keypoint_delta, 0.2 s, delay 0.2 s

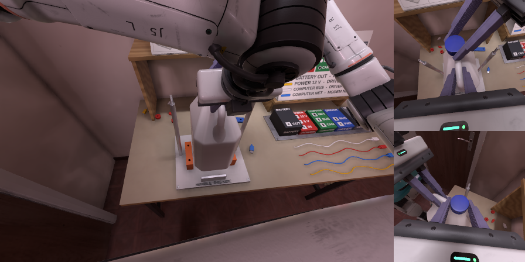R 46 230 351, -67 66 -34, -44 2 90, 50. L 57 266 289, -6 83 56, 99 0 11, 19. Base. Head -11 52. Camera 611, 0 79 62, 100 0 0

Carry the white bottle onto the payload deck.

R501510499492498512500494495 L498514496481498500518498504 B500500500
